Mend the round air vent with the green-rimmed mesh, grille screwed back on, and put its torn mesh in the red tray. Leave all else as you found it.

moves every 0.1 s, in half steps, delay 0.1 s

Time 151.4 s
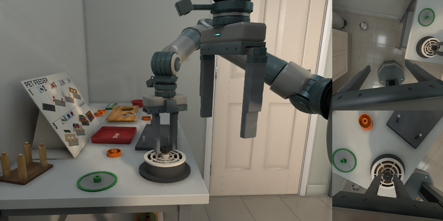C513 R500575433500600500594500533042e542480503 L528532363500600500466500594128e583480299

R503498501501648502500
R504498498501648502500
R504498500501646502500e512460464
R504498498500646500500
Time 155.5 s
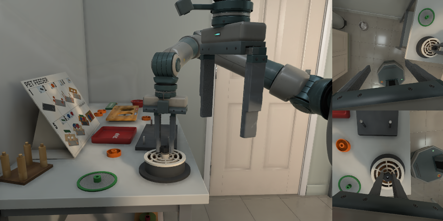C513 R501575433500600500600500492030e539490507 L528532363500600500466500594128e583480299

R502496499500364500500
R502496499500364500500
R502496499500364500500e496504497
R502496499500362500500
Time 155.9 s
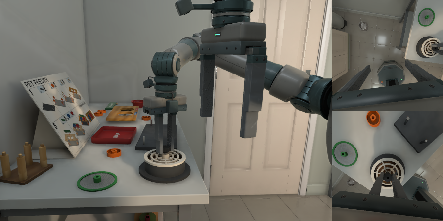C513 R501575433500600500577500564030e539492508 L528532363500600500466500594128e583480299

R502496499500362500500e500490491
R502494499500362500500
R502494499500364500500
R502494499500364500500e497498495
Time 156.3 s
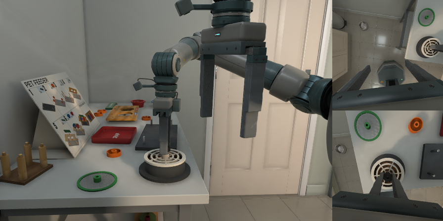C513 R501575433500600500510500599030e539491508 L528532363500600500466500594128e583480299

R502492499500368500500
R502492499500374500500
R502492499500398500500
R502492499500436500500
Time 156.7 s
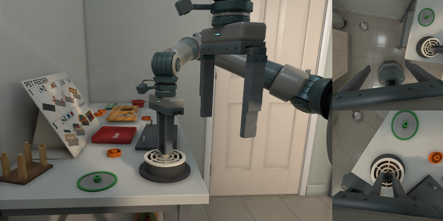C513 R501575433500600499441500581030e539492508 L528532363500600500466500594128e583480299

hold
hold
hold
hold
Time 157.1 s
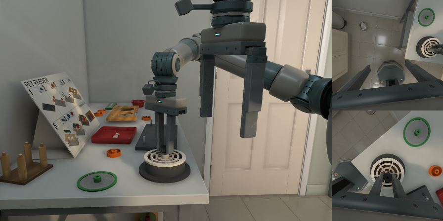C513 R501575433500600499426500567030e539492509 L528532363500600500466500594128e583480299

R502492499500508500513
R502492499500520500500
R504496498502546499500
R504498498502572499500
